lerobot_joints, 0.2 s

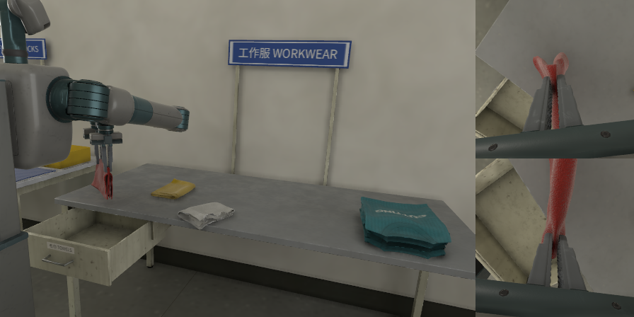R joints 79 14 -89 111 -101 93 48, 484 30 979, 1 0 -100, 76 -65 1, 9. L joints 96 34 -110 105 90 -72 -61, 594 161 979, 2 0 -100, 76 -65 2, 9. Torso joints 796. Base. Camera -726 -924 1375, 94 27 -22, 28 -96 5
{"right_j1.pos": 79.2, "right_j2.pos": 13.6, "right_j3.pos": -89.0, "right_j4.pos": 111.3, "right_j5.pos": -101.2, "right_j6.pos": 92.5, "right_j7.pos": 47.9, "right_grip.pos": 7, "left_j1.pos": 96.3, "left_j2.pos": 33.6, "left_j3.pos": -110.3, "left_j4.pos": 104.6, "left_j5.pos": 89.8, "left_j6.pos": -71.8, "left_j7.pos": -60.6, "left_grip.pos": 7, "t1.pos": 796.1, "forward.pos": 0.0, "left.pos": 0.0, "turn_left.pos": 0.0}

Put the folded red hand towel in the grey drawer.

{"right_j1.pos": 79.5, "right_j2.pos": 16.7, "right_j3.pos": -90.3, "right_j4.pos": 117.3, "right_j5.pos": -102.2, "right_j6.pos": 92.4, "right_j7.pos": 42.1, "right_grip.pos": 4, "left_j1.pos": 97.0, "left_j2.pos": 34.8, "left_j3.pos": -111.3, "left_j4.pos": 113.1, "left_j5.pos": 86.3, "left_j6.pos": -70.9, "left_j7.pos": -43.7, "left_grip.pos": 5, "t1.pos": 795.8, "forward.pos": 0.0, "left.pos": 0.0, "turn_left.pos": 0.0}
